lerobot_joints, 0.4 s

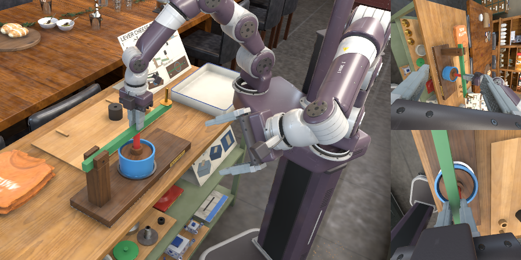R joints 5 34 6 97 1 43 -34, 487 -222 222, -1 1 -100, 48 -88 -1, 18. L joints 29 9 18 89 -122 -72 -40, 500 222 453, 44 -68 -59, 1 -65 76, 94. Torso joints 808. Base. Camera 914 716 947, -47 -67 -58, -85 52 9
{"right_j1.pos": 4.8, "right_j2.pos": 34.0, "right_j3.pos": 6.3, "right_j4.pos": 96.9, "right_j5.pos": 0.7, "right_j6.pos": 43.2, "right_j7.pos": -34.0, "right_grip.pos": 19, "left_j1.pos": 28.6, "left_j2.pos": 9.0, "left_j3.pos": 17.9, "left_j4.pos": 89.3, "left_j5.pos": -121.6, "left_j6.pos": -71.5, "left_j7.pos": -40.1, "left_grip.pos": 100, "t1.pos": 807.7, "forward.pos": 0.0, "left.pos": 0.0, "turn_left.pos": 0.0}

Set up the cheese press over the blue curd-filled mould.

{"right_j1.pos": 4.8, "right_j2.pos": 34.3, "right_j3.pos": 6.3, "right_j4.pos": 96.7, "right_j5.pos": 0.7, "right_j6.pos": 43.2, "right_j7.pos": -34.1, "right_grip.pos": 43, "left_j1.pos": 28.5, "left_j2.pos": 9.0, "left_j3.pos": 17.9, "left_j4.pos": 89.2, "left_j5.pos": -121.6, "left_j6.pos": -71.5, "left_j7.pos": -40.1, "left_grip.pos": 100, "t1.pos": 807.8, "forward.pos": 0.0, "left.pos": 0.0, "turn_left.pos": 0.0}
